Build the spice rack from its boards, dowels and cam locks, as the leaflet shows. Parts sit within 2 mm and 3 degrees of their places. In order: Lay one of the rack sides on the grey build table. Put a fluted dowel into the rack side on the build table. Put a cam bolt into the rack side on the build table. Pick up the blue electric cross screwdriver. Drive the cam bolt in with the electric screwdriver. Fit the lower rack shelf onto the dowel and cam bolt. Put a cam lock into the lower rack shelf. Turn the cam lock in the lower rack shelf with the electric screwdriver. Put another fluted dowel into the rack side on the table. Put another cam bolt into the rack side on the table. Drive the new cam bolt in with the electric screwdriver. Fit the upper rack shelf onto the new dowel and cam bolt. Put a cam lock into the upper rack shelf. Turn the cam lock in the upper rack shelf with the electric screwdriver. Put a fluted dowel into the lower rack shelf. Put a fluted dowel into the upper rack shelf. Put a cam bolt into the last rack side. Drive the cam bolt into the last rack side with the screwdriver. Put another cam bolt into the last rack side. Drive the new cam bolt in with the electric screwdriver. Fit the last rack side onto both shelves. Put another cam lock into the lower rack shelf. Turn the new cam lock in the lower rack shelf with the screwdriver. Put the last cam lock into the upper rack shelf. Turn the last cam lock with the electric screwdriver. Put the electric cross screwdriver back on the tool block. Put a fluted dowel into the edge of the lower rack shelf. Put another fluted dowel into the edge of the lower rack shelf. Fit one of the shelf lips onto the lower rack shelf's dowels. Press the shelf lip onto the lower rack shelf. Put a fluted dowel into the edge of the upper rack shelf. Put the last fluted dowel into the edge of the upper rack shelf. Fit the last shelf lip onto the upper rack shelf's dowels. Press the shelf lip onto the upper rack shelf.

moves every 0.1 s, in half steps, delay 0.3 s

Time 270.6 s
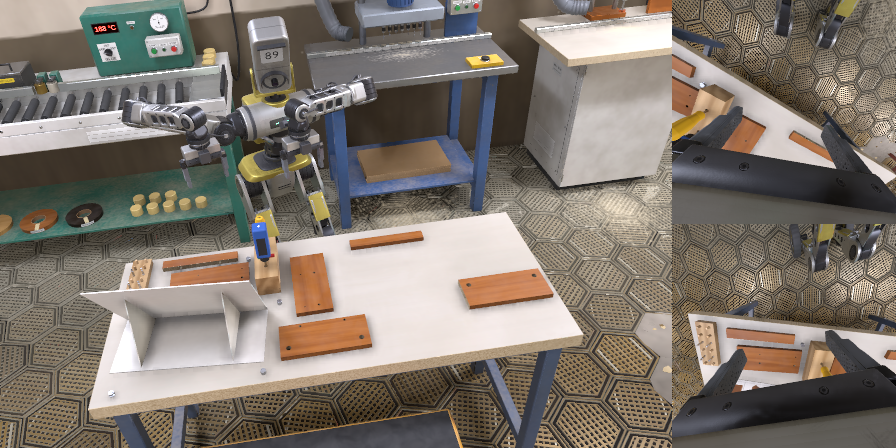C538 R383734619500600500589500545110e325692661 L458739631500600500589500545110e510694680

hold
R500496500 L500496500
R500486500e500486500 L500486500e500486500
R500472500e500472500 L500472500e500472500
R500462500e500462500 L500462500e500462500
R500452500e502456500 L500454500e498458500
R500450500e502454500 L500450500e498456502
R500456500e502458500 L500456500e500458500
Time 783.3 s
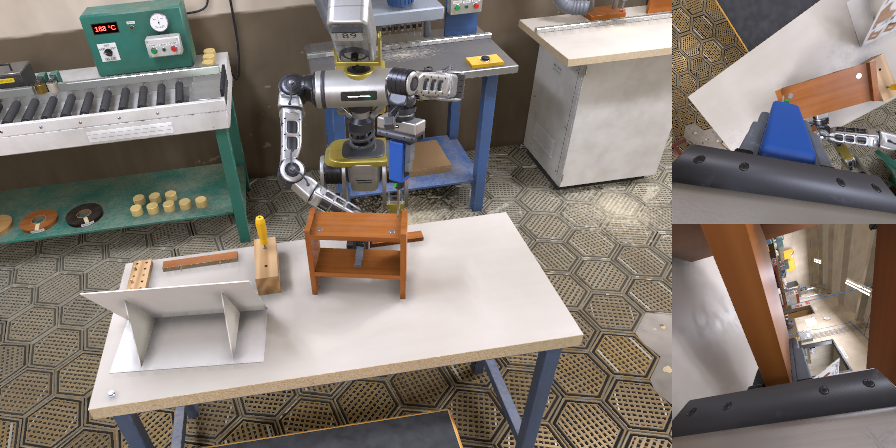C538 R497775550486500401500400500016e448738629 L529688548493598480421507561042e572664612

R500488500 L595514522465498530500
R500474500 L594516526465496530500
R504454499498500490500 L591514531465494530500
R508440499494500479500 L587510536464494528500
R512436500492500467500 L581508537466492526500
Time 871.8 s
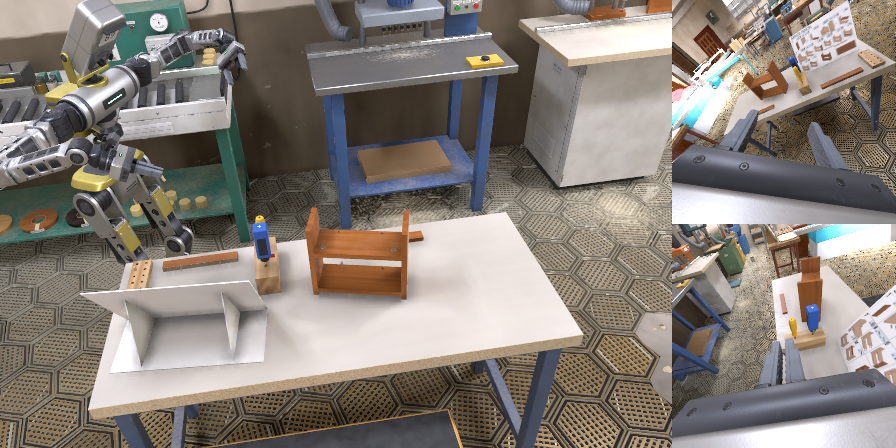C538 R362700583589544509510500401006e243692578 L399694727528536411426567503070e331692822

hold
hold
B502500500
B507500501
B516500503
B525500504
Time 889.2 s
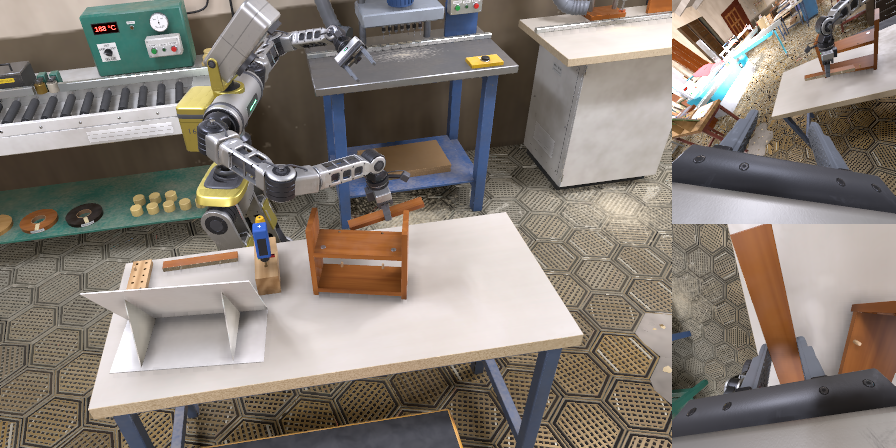C538 R522761599522597511518507402036e447702560 L515694717546536419427567488070e429692797

R484390455510496458500
R481390449509496456500
R476392446507496455500
R469396446507498455500
R465406445505500457500
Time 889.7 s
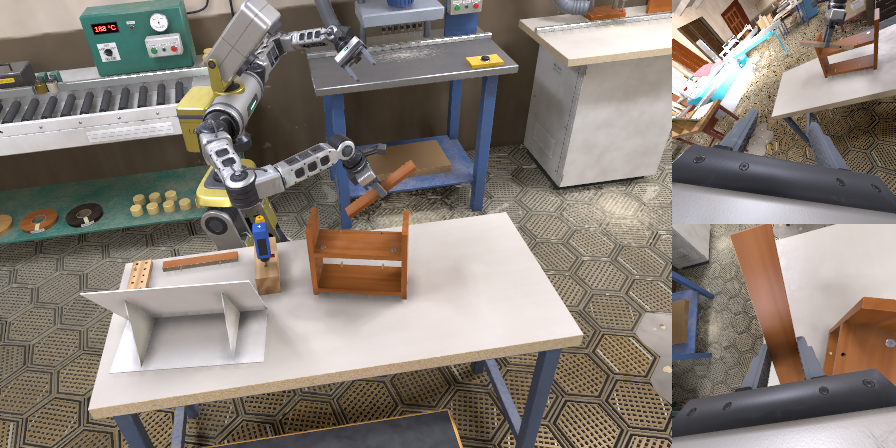C538 R518730588554581522526509404036e424694545 L515694717546536419427567488070e429692797

R462420450504500460500
R465440460504502468500
R472456470502502477500
R485476483501502487500
hold
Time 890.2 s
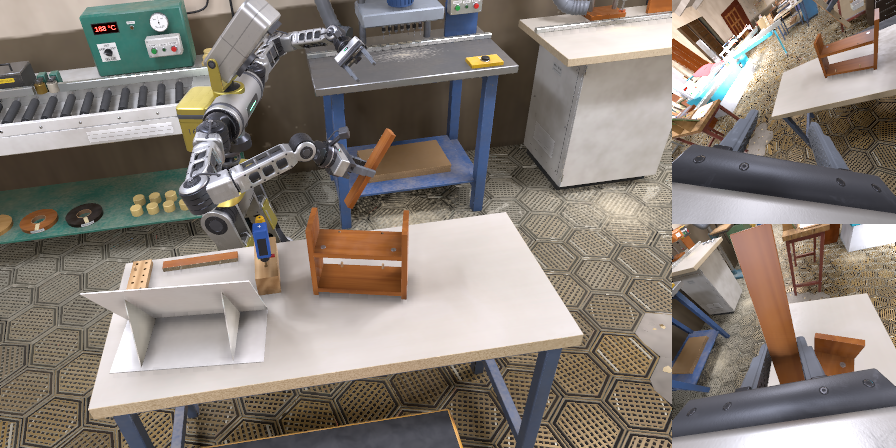C538 R509702573582551527530502405036e397693540 L515694717546536419427567488070e429692797

hold
hold
hold
R498500501
B500500504
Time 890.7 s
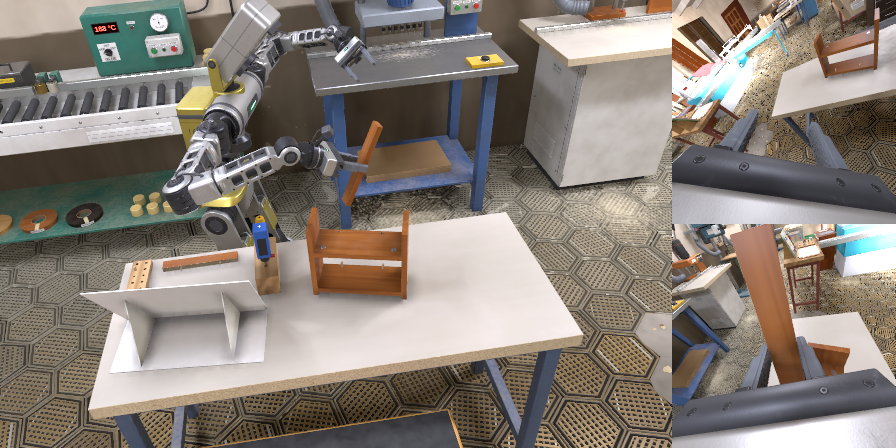C538 R505696569587541526529500404036e389692540 L515694717546536419427567488070e429692797

B500500517
B500500535
R503500503 L499500504 B500500550
B500500558
B500500561
R500498500500498498500 B500500558
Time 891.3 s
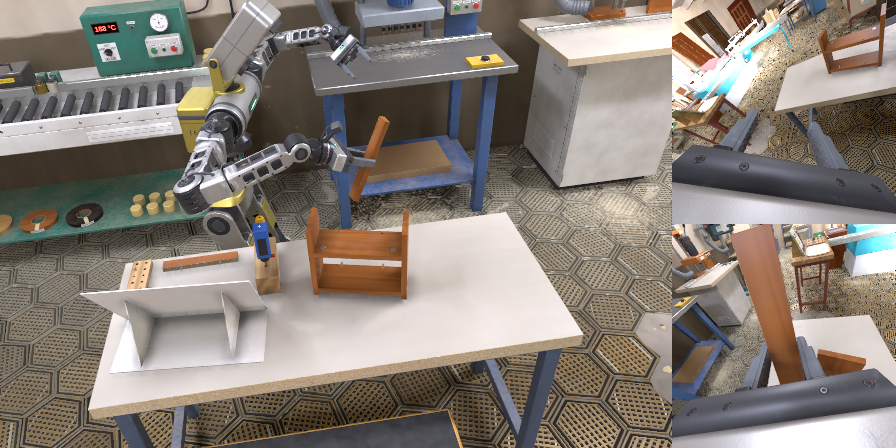C538 R512697578585541533536500407036e396692540 L511694726552536423428567483070e422692798

B500500549
R500500500500500500500 B500500535
R498500498 B500500517
R498500496 L502500496 B502500503
B508500498
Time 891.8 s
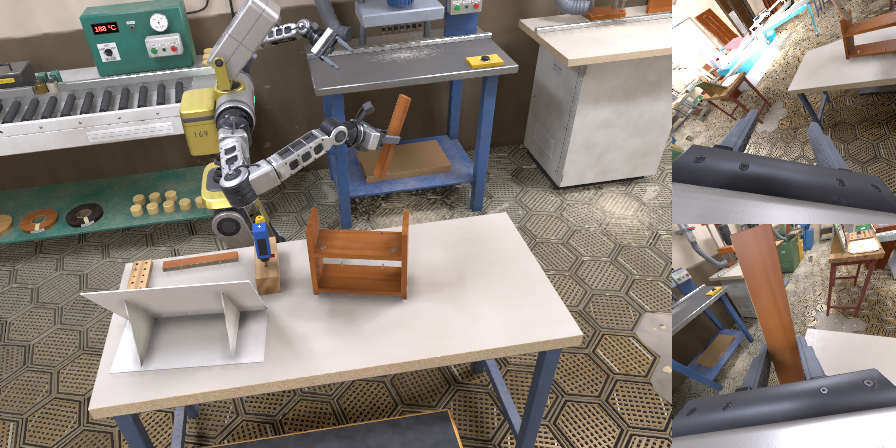C538 R530697606576541550555500417036e425692544 L496694751567536435433567468070e393692802

B517500499
B525500500
B532500501
R500500500 B538500501
B545500500
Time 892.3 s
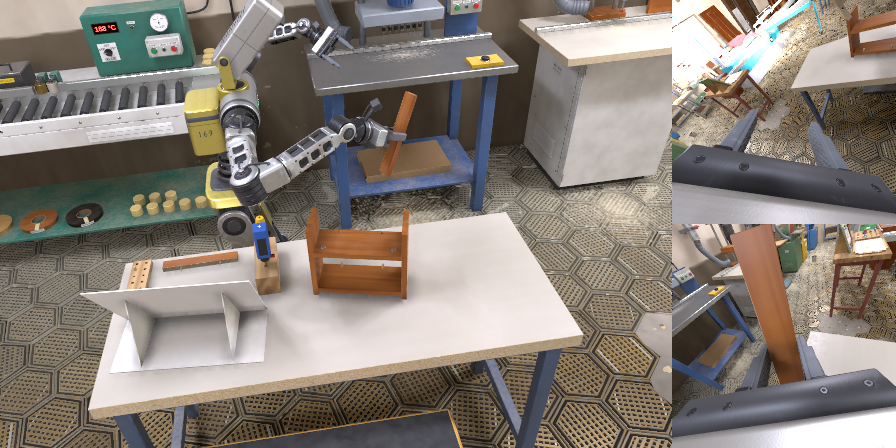C538 R533696608576541551556500417036e431692545 L499694752568536436433567467070e394692803

B550500500
B555500500
B560500500
B564500500
B566500500
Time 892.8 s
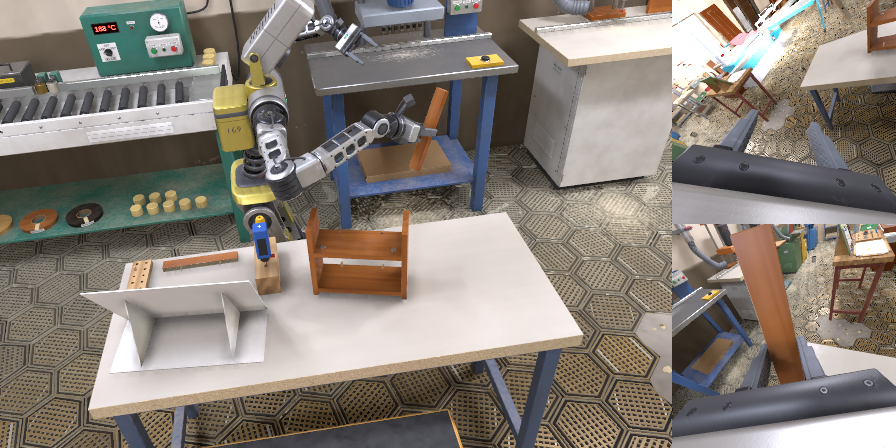C538 R559697612575541551556500417036e454692549 L524694756568536436433567467070e416692806

B568500500
B569500500
B569500500
B569500500
B568500500
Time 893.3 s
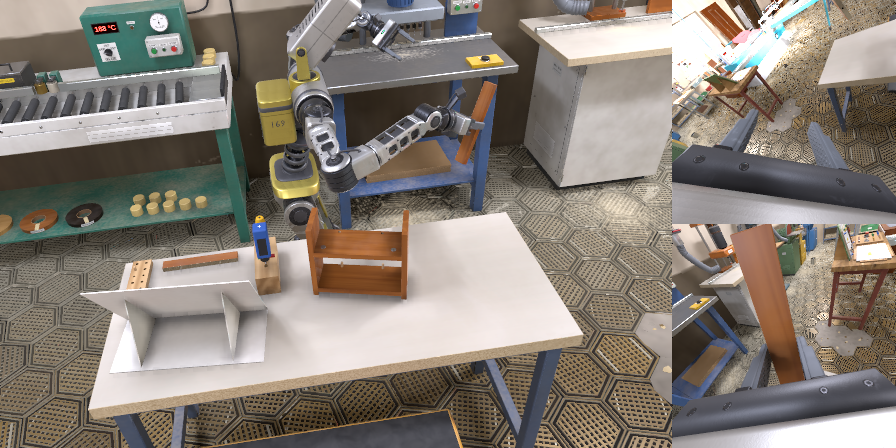C538 R591697616575541551556500417036e489692554 L557694761568536436433567467070e451692811

B565500500
B561500500
B557500500
B553500500
B548500500
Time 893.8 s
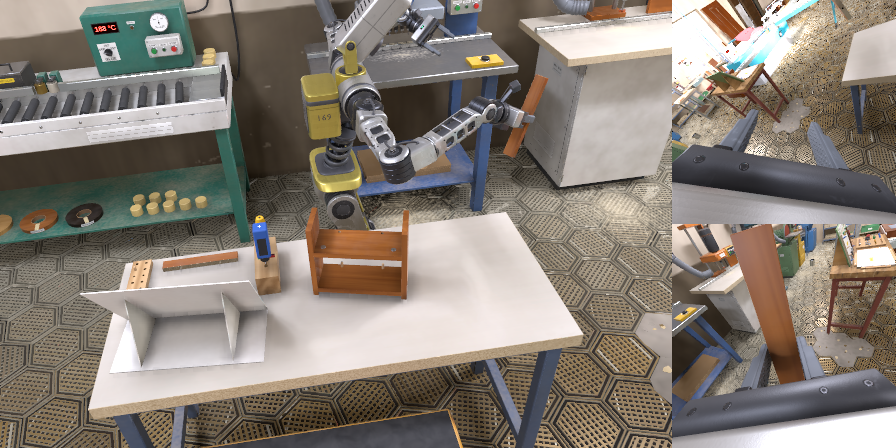C538 R633697623575541551556500417036e527692560 L598694767568536436433567467070e489692817

B542500500
B535500500
B528500500
B520500500
B513500500
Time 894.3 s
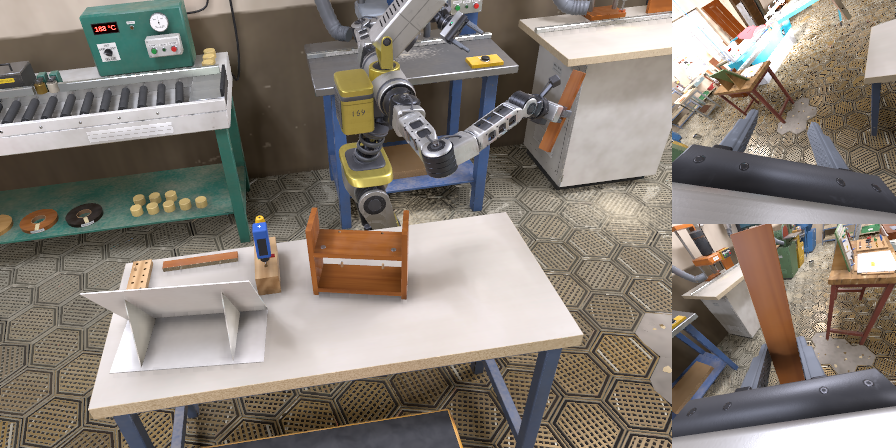C538 R660697627575541551556500417036e555692564 L625694771568536436433567467070e517692821

hold
B501500497
B501500491
B502500484
B503500478
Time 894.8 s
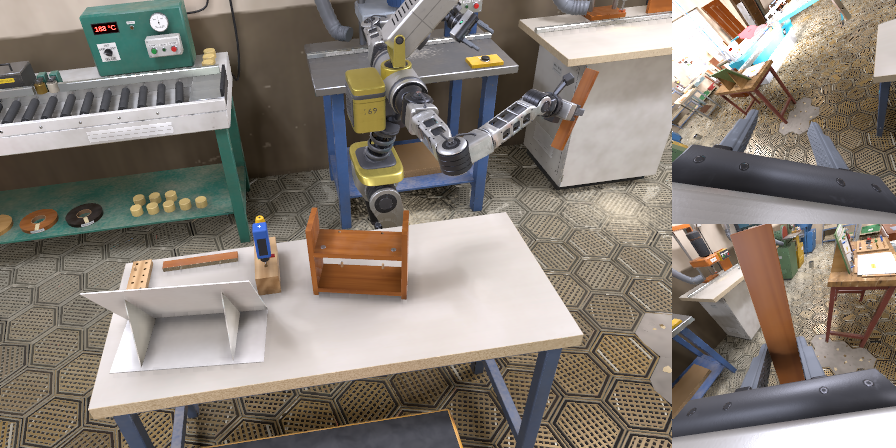C538 R667697628575541551556500417036e565692565 L633694772568536436433567467070e527692822

B504500472
B506500466
R500500498 B506500460
L502500498 B507499454
B507499449
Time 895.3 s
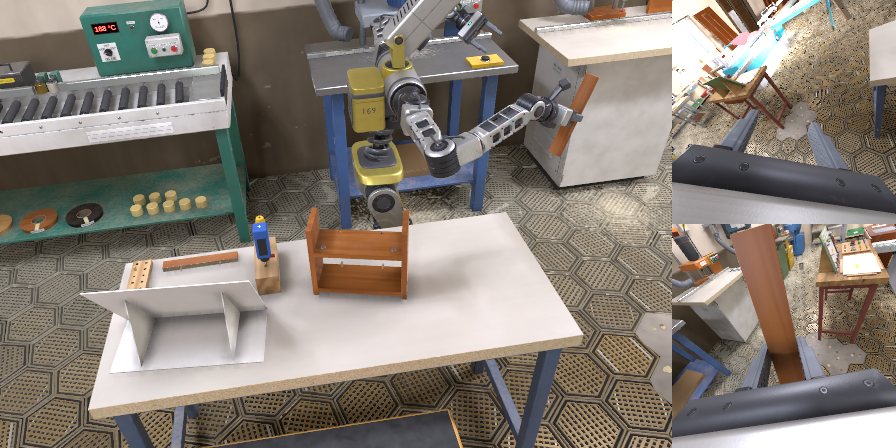C538 R664697619579541546551500414036e557692563 L639694765563536432431567472070e537692822

R500500498500502500500 B508500444
B508500439
B509499435
B510499431
R499500498 L501500497 B510500428
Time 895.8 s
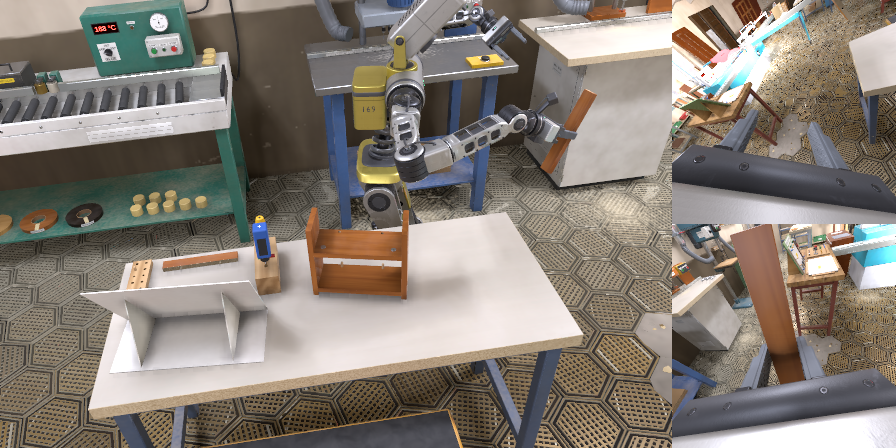C538 R650697592587541528531500405036e537692560 L656694740548536420427567487070e565692819

B511500425
R498498501 B511499422
B511499420
B511499419
B512499418
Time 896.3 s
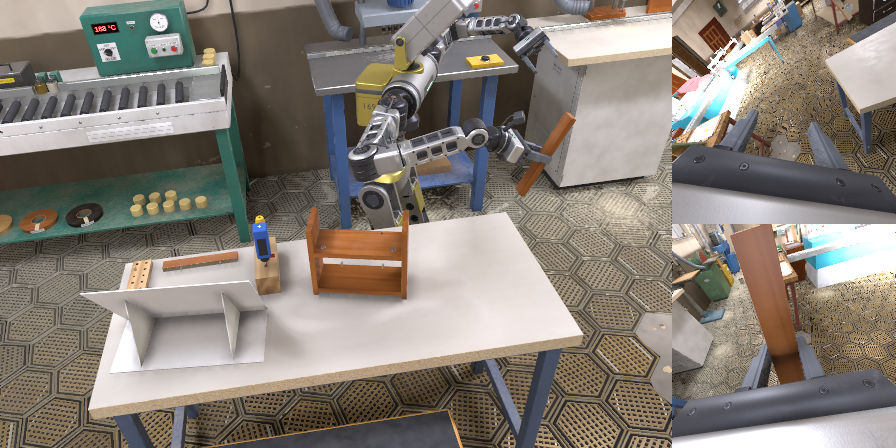C538 R623696563591541503503500400036e507692563 L671694703524536410426567507070e604692804

R500500500 B512499418
B511499418
B511499418
B511499419
B511499421
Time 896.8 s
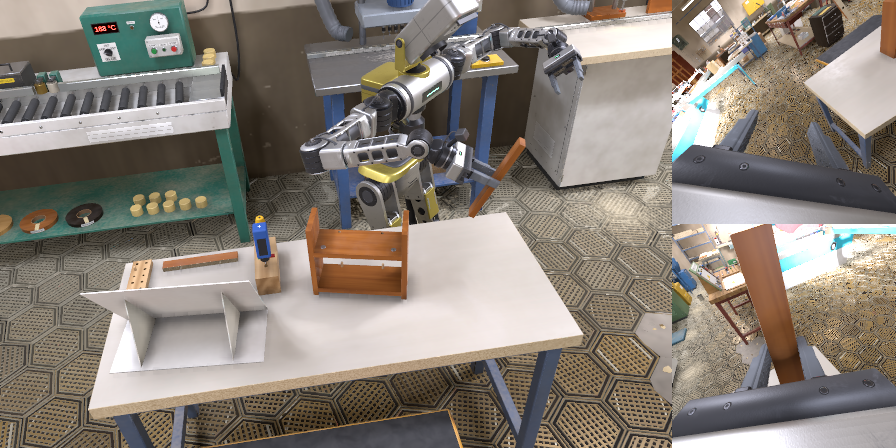C538 R589697541588541477475500403036e474692576 L674694662497536407431567528070e642692775

B511499424
B511500426
B510500429
B509499433
B509499437
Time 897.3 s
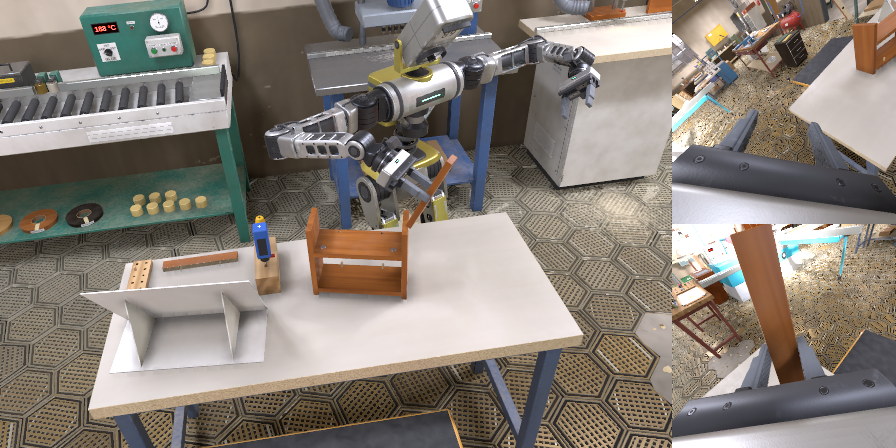C538 R542697529576541449444500417036e447692599 L663694615466536413444567549070e668692736

R500500500 B508500442
B507500446
L502500502 B507500451
B506500457
B505500463
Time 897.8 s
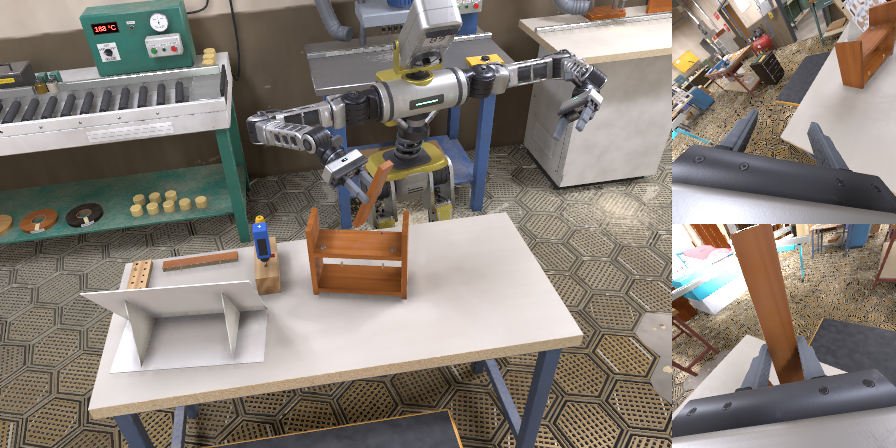C538 R507697531561541432425500433036e432692622 L645694585446536424458567562070e680692699

R502498500 L502500502 B505499469
R502498500 B504500475
B503500481
B501500487
R502498500 L502500502
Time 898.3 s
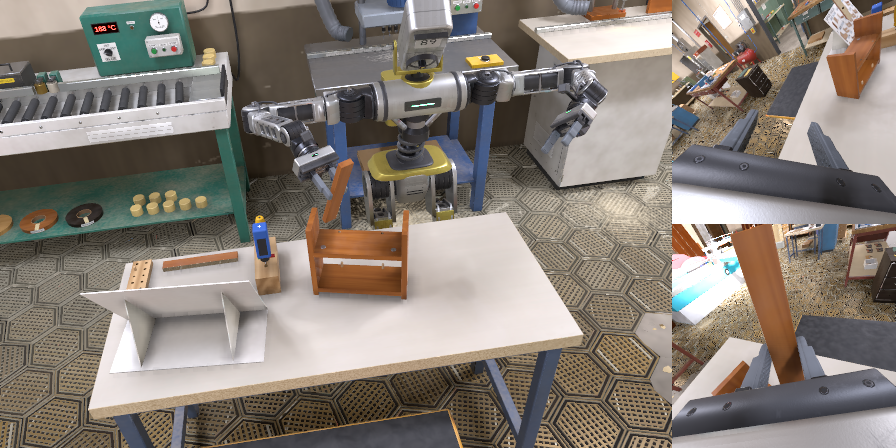C538 R486697536550541424416500445036e425692639 L631694569435536433468567567070e683692676

hold
hold
hold
R500500500
hold
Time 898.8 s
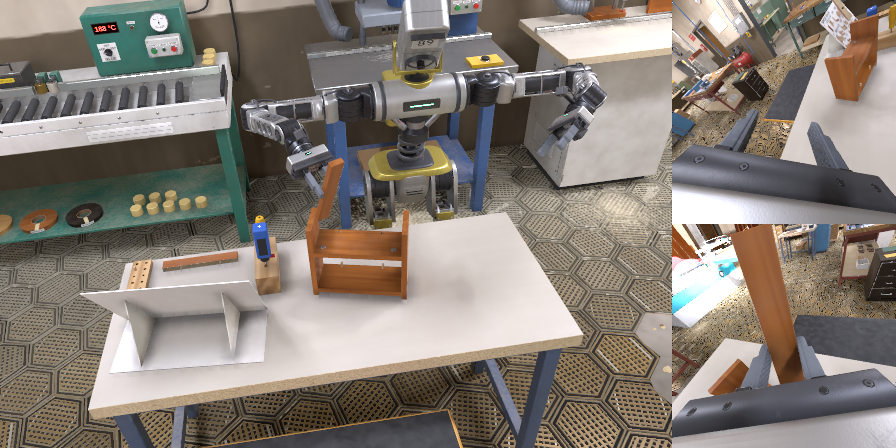C538 R482697538548541422415500448036e424692643 L628694567433536435470567568070e683692670

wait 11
R500476500
R500450498e502500486
R500430490494500498500e504502474
R504424478486498494500e512538452 Le500502498
R516438470470492492500
R526452460452488486500
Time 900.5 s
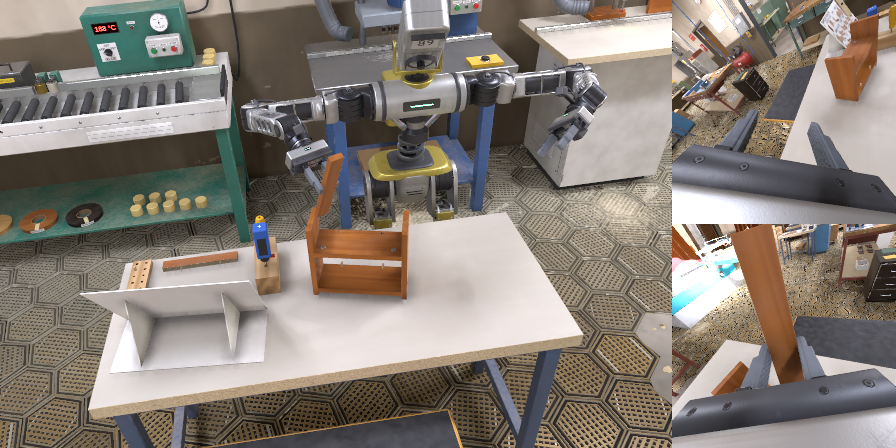C538 R482691537548541422415500448036e425692641 L628694567433536435470567568070e683692670

R544466462438484488500
R564496474440484496500
R580520495446484504500
R586534509448486508500
R586544521446490510500e524568478
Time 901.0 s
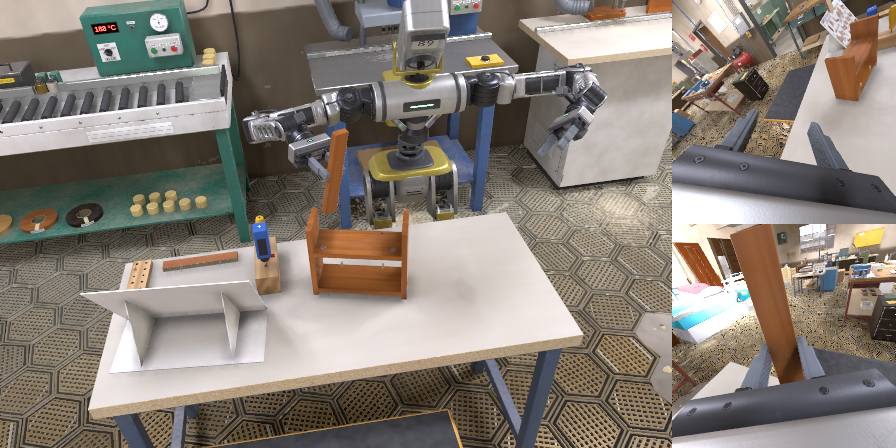C538 R489679530556513418419488442036e427699634 L628694567433536435470567568070e683693670

R584548533446494512500e528578486
R576550542448500514500e532586496
R570552552450504514500
R558554560450510516500
R548554566450514516500
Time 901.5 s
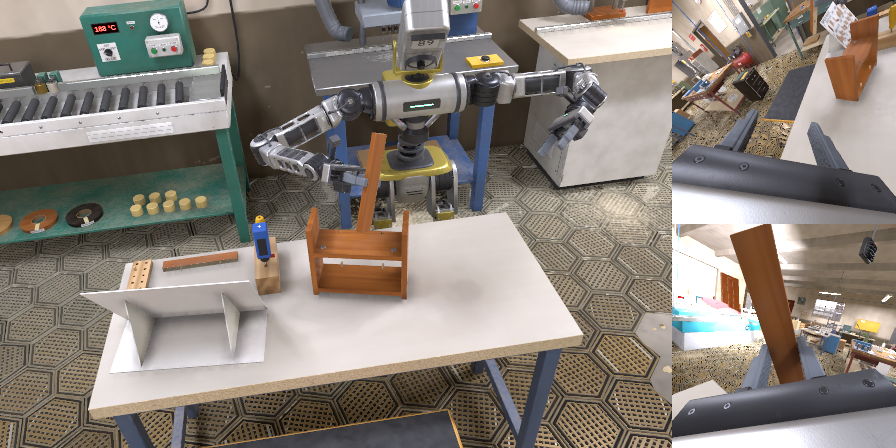C538 R511688533565477428428453450036e432716628 L628694566433536435470567568070e683692670

R534554572454520516500
R524556576456526518500
R509558578460532518500
R495560578464536516500
R484560576470542516500
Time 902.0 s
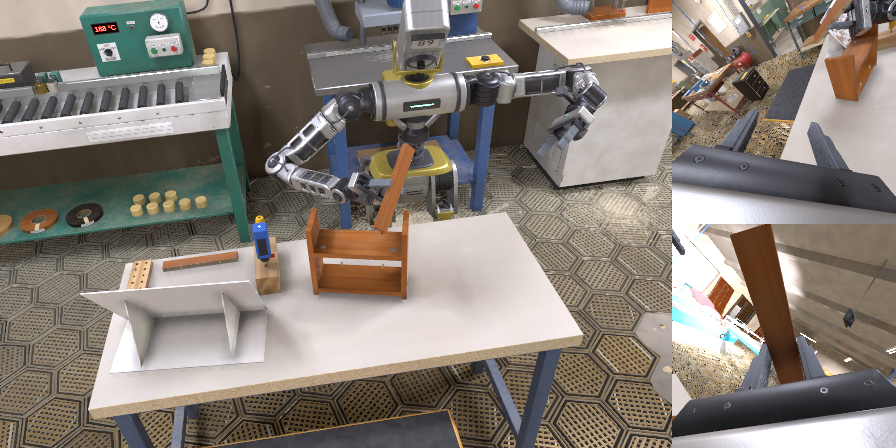C538 R525702548564456436433428482036e440737635 L628694567433536435470567568070e683692670

R474562574476546516500
R464566568484548516500e515508588
R456572558490550514500
R452578546500550514500
R450582534510550512500
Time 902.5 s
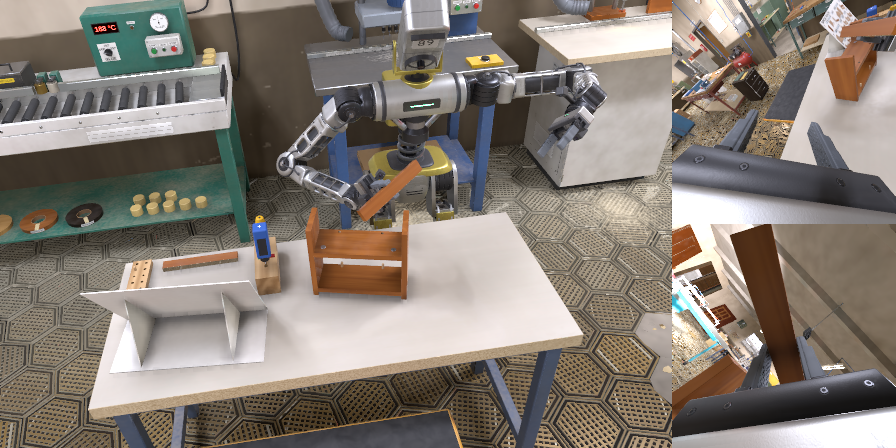C538 R523720572546443432451420534036e446747659 L628694567433536435470567568070e683692670

R452590520518548512500
R454594506526544510500
R462598490536540508500
R470600480542536506500
R478600472544528504500e588524535
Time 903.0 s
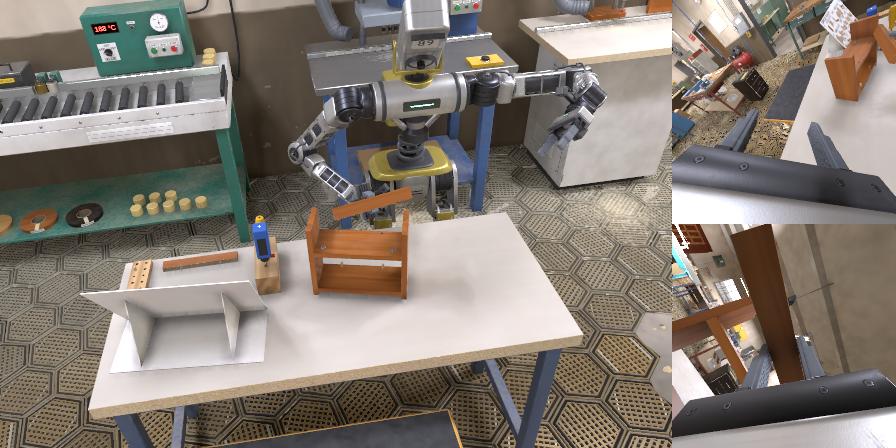C538 R510742584518450415483414548036e455749682 L628694567433536435470567568070e683692670

R486598466546522502500
R490582468540516500500
R494560476530512500500
R498532488516506500500
hold
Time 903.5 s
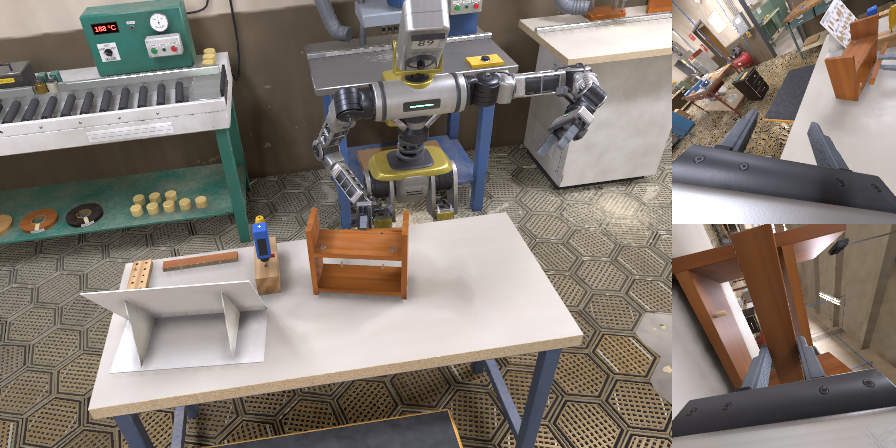C538 R503770578490486401500401514036e477754693 L628694567433536435470567568070e683692670

R500500500
hold
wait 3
R498500480
R496500462
R496502460
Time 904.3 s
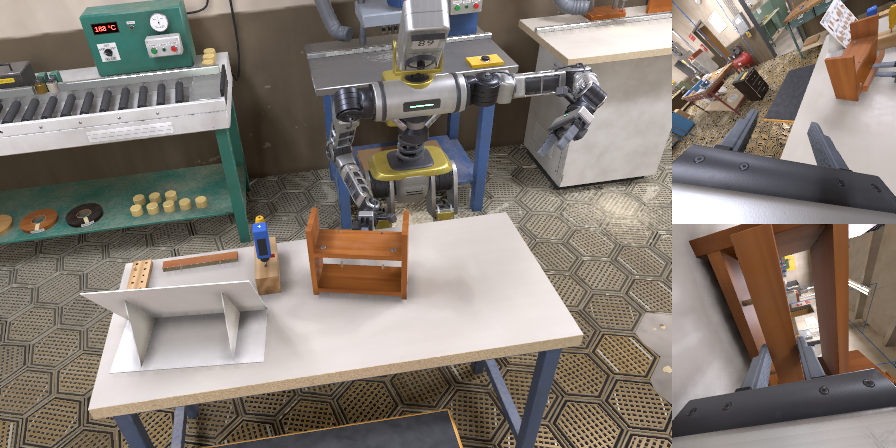C538 R502778575485500401500400500036e487756694 L628694567433536435470567568070e683692670

R496504468
R498508482
R500510492
R500512498
R500510500
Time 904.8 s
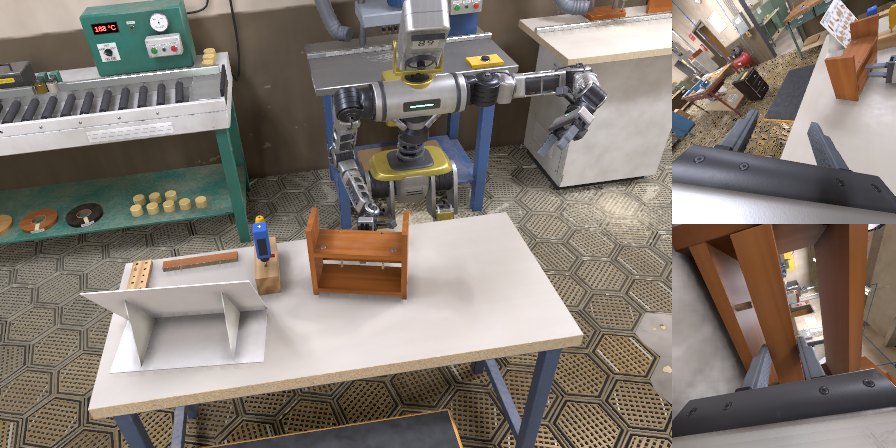C538 R501779567485500401500400500036e489760688 L628694567433536435470567568070e683692670

R500512500
R500516500
hold
hold
hold
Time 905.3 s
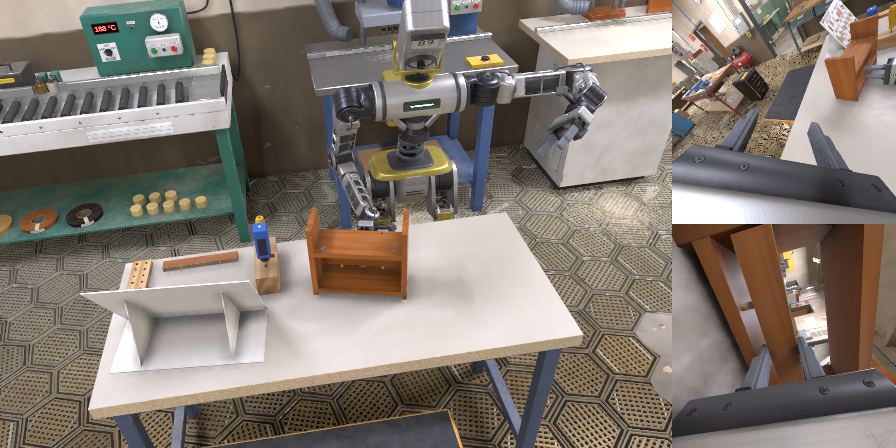C538 R501781566485499401500400501036e488761686 L628694567433536435470567568070e683692670

R500500498500500500500
hold
hold
hold
R500500500500500500500
hold
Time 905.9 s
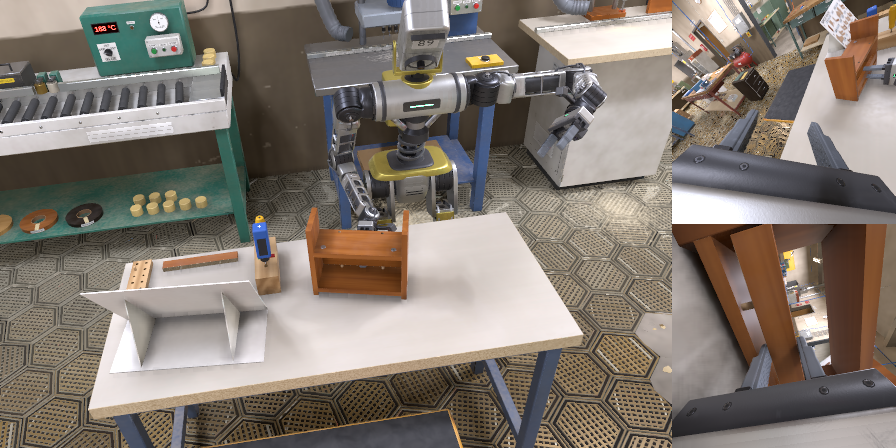C538 R501781566485499401500400501036e488761686 L628694567433536435470567568070e683692670

hold
hold
R500500500500500500510
R500500500500500500507
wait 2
R500500502
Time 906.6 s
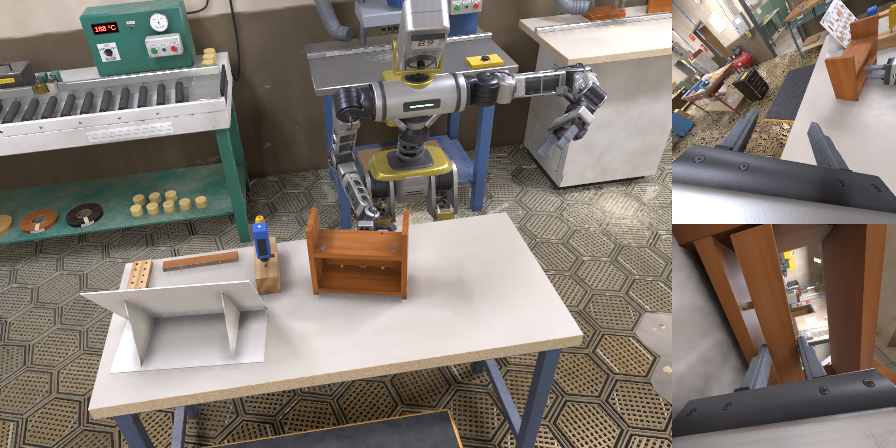C538 R501781566485500401500400500046e488761686 L628694567433536435470567568070e683692670

R502500514
R506500528498500500500
R506500536
R506500534
R502498520
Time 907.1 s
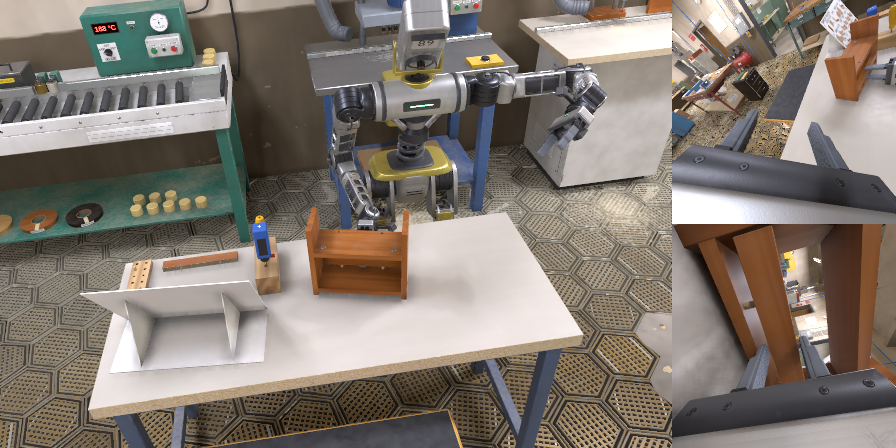C538 R501781567485500401500400500043e488760687 L628694567433536435470567568070e683692670

hold
R500500500
hold
hold
hold
hold
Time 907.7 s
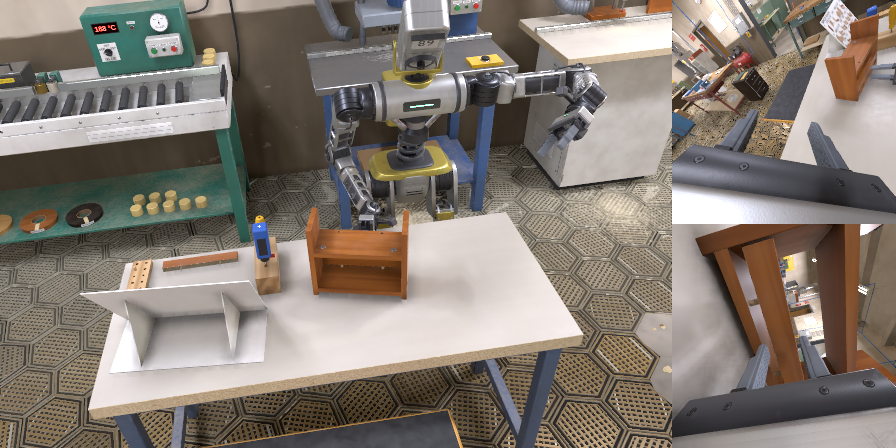C538 R502781574485499401500400501043e486758692 L628694567433536435470567568070e683692670

R504494514500498478460 L478514498508500508460
R508490530500496454460 L454528494516498516460
R508488532498496446460 L432542490522498522460
R504490526496498446500 L414554487528498530470
R502492520496498446500 L404564485534496536500
R500492516496498446500 L400570487538494540500
R498494514496498446500 L402572491538494542500
